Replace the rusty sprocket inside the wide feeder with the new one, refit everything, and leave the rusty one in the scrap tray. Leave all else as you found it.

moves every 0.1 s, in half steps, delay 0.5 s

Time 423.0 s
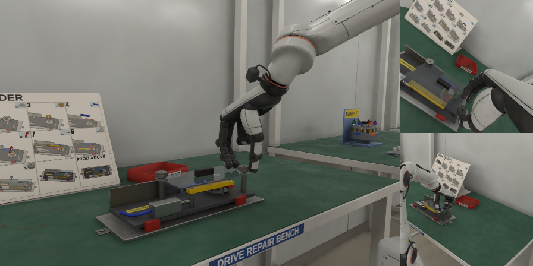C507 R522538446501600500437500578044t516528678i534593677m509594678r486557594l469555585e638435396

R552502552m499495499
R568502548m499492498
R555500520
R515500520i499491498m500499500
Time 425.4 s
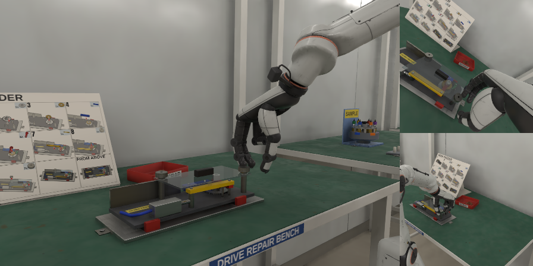C507 R531538449499600500437500578033t521539676i533594678m509593677r486557594l469555585e646435393

R512500436t509515499
R538498437t502507499
R525496483t498500500
R525500527t497498500m500497499
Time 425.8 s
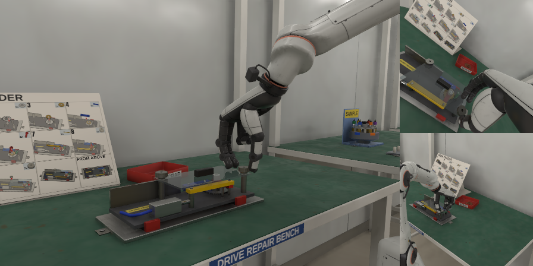C507 R522538446501600500437500578045t516527677i533593678m509594678r486557594l469555585e638435396

R552502552m500495499
R568500548t499498500m499493498
R555498520m499492498
R515500520i499492498m500499499
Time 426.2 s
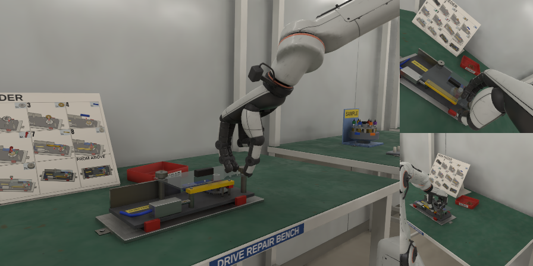C507 R525538437499600501437499578033t524542676i533594678m509599679r486557594l469555585e644435394

R457500545i499489497m500501500
R437500540i500492498
R460500493i500499500
R471498467i500502501
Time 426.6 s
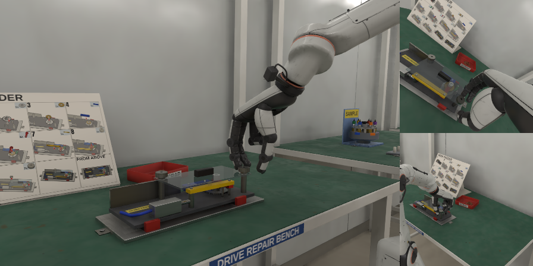C507 R535538445499600500437499578037t521539677i534602680m509593677r486557594l469555585e652435392

R455498475t508505500
R467500467t511509500
R510500434t513516499
R536500437t505509499
